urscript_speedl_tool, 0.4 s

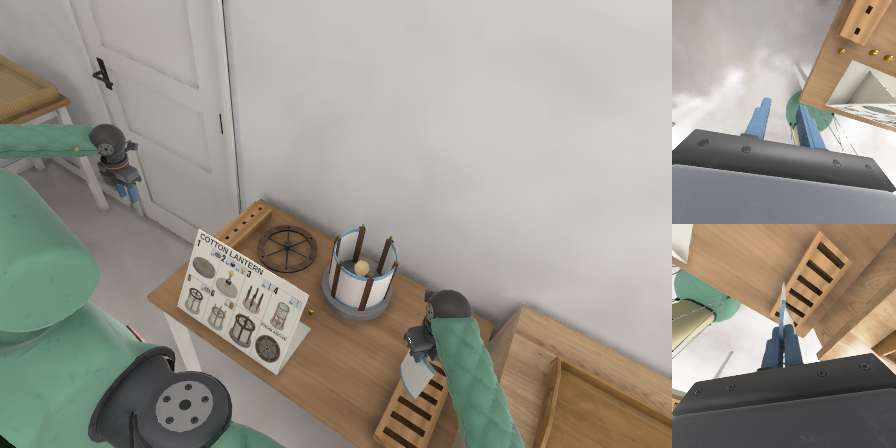R 303 869 402, 0 100 0, 97 0 25, 4. L -548 900 891, 0 100 0, 90 0 -44, 36. Base. Camera 1981, 8 73 68, 99 -11 0

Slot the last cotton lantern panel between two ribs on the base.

speedl(in_tool([0.165, 0.026, -0.045, -0.01, 0.01, 0.73]), a=5) # right
rq_move(240) # right
speedl(in_tool([0.000, 0.000, 0.000, 0.00, 0.00, 0.00]), a=5) # left
rq_move(171) # left
set_base([0.000, 0.000, 0.000])
